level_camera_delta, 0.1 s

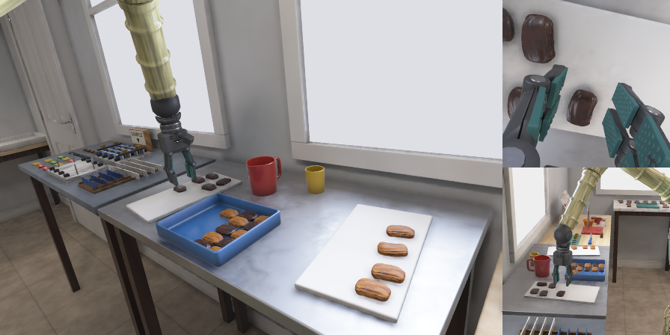R -263 320 952, 2 100 2, -82 2 -58, 50. Base. Camera 391, -4 32 95, 99 12 0

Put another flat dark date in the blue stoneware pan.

R481509522500505502500 B500500500
